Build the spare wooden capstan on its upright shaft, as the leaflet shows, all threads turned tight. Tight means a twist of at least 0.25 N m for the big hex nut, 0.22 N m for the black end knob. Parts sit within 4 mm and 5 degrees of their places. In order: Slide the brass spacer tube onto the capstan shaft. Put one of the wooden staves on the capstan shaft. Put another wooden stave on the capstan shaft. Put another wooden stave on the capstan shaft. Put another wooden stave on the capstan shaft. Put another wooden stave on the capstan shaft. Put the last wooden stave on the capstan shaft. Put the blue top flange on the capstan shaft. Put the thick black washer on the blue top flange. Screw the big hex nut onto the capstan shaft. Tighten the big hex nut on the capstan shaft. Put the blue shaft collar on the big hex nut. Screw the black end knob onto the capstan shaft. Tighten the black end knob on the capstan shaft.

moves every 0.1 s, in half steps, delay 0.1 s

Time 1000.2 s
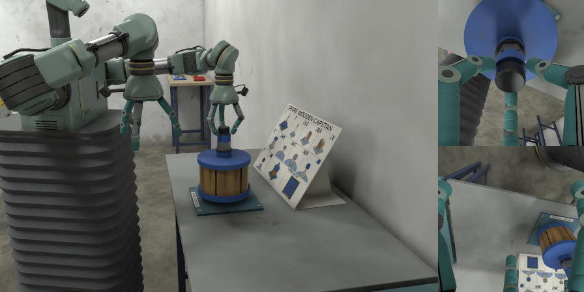C518 R454571488500600500515500599142t500418647i571541647m429541647e404531443 L505589569500600501598500480045t500530646i527485646m473485646e480539634

L499498504499370498500
L497496503498370501500
L497496503498372501500
L497496503500372500500
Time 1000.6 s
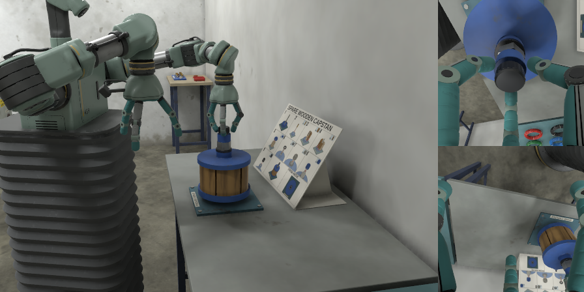C518 R455571488500600500515500599142t500418647i571541647m429541647e404531443 L505589569500600500583500556045t500531647i527485646m473485646e478531634

L499498502500372500500
L499498502500372500500
L499496502499372498500
L499496502499372498500
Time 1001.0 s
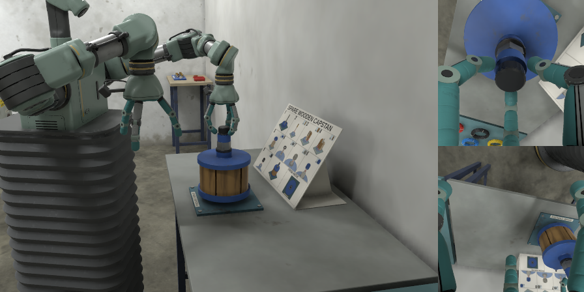C518 R454571488500600500515500599142t500418647i571541647m429541647e404531443 L506589569500600501519499598045t500531647i527485646m473485646e476523633

L496496501499370498500
L497498503500370500500
L497498503500372500500
L499498502500372500500e492484486
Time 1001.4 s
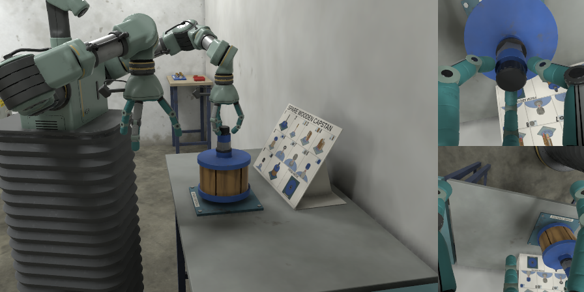C518 R454571488500600500515500599142t500418647i571541647m429541647e405531443 L505589569500600501444499583045t500531647i527485646m473485646e473515630

L499496502499372498500e498496492
L499496502498370499500e503506497
L499496502499372498500e503508497
L497496503500372500500e501506498
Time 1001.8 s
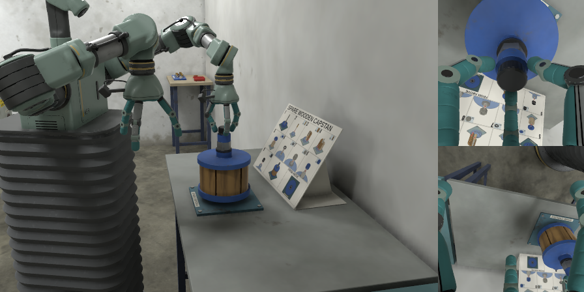C518 R455571488500600500515500599142t500418647i571541647m429541647e405531443 L506589569500600501402500518045t500531647i527485646m473485646e473514630

L497498503500378500500e503506495
L497498503500414500500
L499498502499456498500
hold
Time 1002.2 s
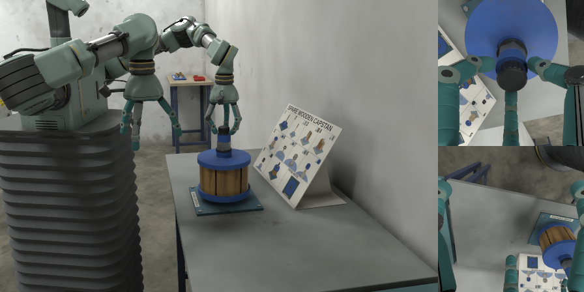C518 R454571488500600500515500599142t500418647i571541647m429541647e405530443 L505589569500600501407500463045t500531647i527485646m473485646e473514629

hold
hold
Lt500496500i497501500m503502500
Lt500495500i496502500m504502500
Lt500495500m504502500
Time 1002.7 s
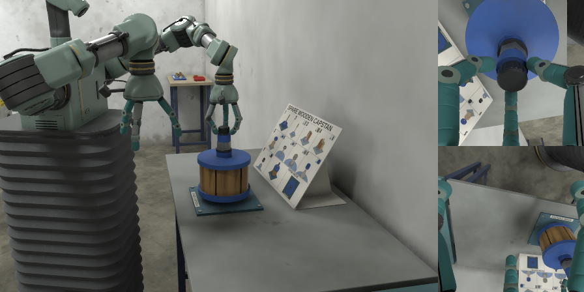C518 R454571488500600500515500599142t500418647i571541647m429541647e405530443 L506589569501600501408501462041t500528647i525486646m475486646e473513630

Lt500495500i496502500m504502500
Lt500495500i496502500m504502500
Lt500495500m504502500
Lt500500499i496502500m504502500
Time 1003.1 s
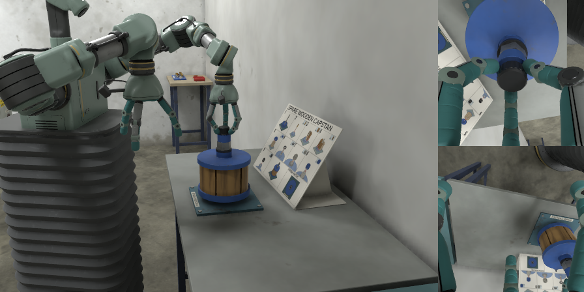C518 R454571488500600500515500599142t500418647i571541647m429541647e405530443 L505589569501600501408501462032t500524647i521488646m479487647e473513630

Lt500501499m499500500
Lt500497499i499500500m502501499
Lt500486496i489506495m513508494
Lt500479491i480512488m523513487
Lt500479491i479513488m523514487
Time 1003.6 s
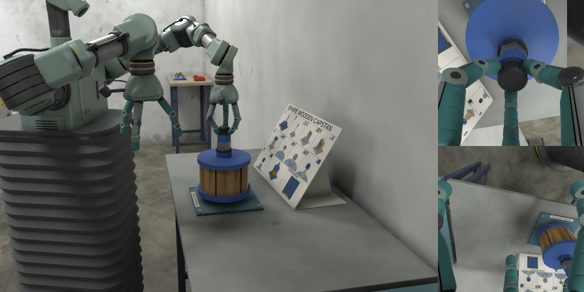C518 R454571488500600500515500599142t500418647i571541647m429541647e405530443 L505589569500600501408501462028t500523647i518489646m481488646e473513630

L499496502500508500500i480513488
L499496502500546500500t500481491m521514488
L499496502500590500500
L497496503498622501500
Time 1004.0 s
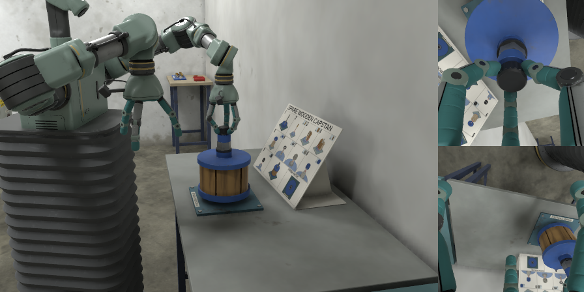C518 R454571488500600500515500599142t500418647i571541647m429541647e405530443 L505589569500600501401500485027t500522647i518489646m481488646e474516631

L497496503500634500500
L499496502500638500500
L499496502500638500500i481514488
L499496504500636500500
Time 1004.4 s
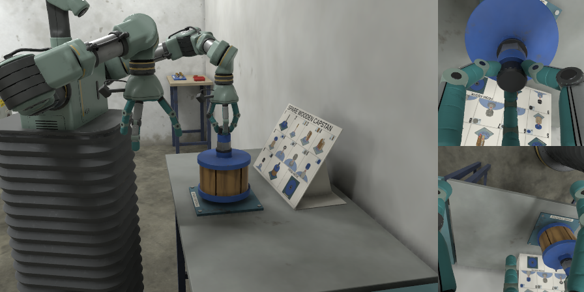C518 R454571488500600500515500599142t500418647i571541647m429541647e405530443 L505589569500600500422500563027t500522647i518489646m481488646e477525634

L499496504500636500500t500478489i478515486m523516485
L499496504500636500500t500476488i475517483m526517483
L499496504500638500500t500474486i473518480m528519480
L499496504500638500500
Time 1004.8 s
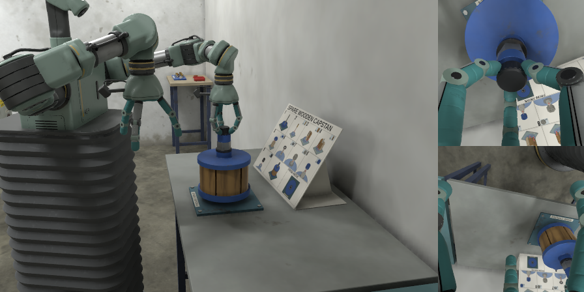C518 R454571488500600500515500599142t500418647i571541647m429541647e404530443 L505589569500600500494500600027t500522646i518489646m482488646e479534635

L501496504500638500500e509558489
L501496504500636500500
L501496502500636500500
L501496502500636500500
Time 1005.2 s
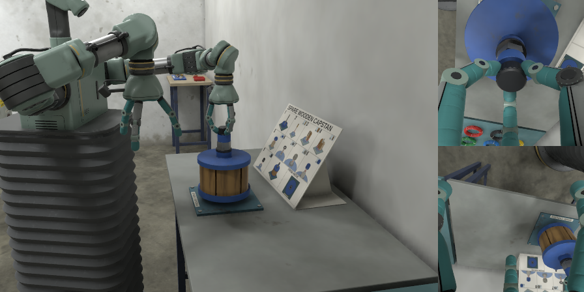C518 R454571488500600500515500599142t500418647i571541647m429541647e405530443 L505590569500600500570500571027t500522646i518489646m482488646e480543634

L501496502500638500500
L501496502500638500500
L501496502500638500500i473520480m527521480
L501496502499636498500e502518487
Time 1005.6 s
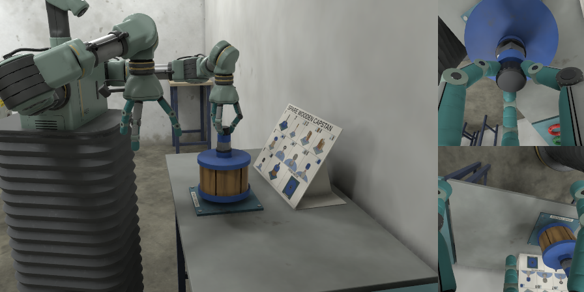C518 R454571488500600500515500599142t500418647i571541647m429541647e405530443 L505590569499600500600501496027t500522646i518488646m482488646e481551632

L501496502499636498500e502504493
L501496502499638498500e501498496
L500496500500630500500e500500494
L500496500500592500500
